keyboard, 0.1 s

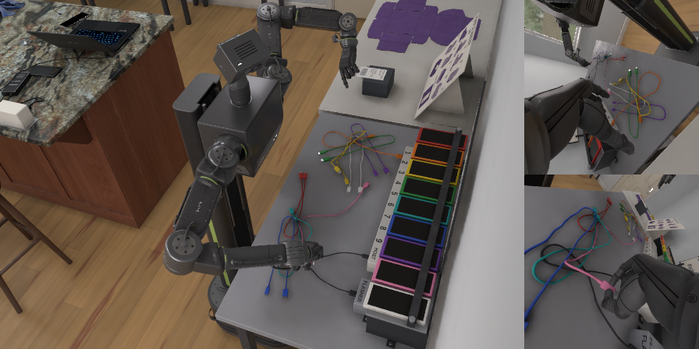R 3 1312 892, 16 98 -7, 36 0 93, 2, tips 15 28 91, 16 47 92, 6 38 53, -9 37 46, -19 36 42. L 212 1155 1606, 37 91 -18, 52 -4 85, 61, tips 13 11 103, 13 -89 104, 5 -37 63, -8 -34 56, -18 -33 50. Base. Camera 1370, -8 71 70, 99 11 0

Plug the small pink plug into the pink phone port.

R> a8 f10 w3 e1 x2
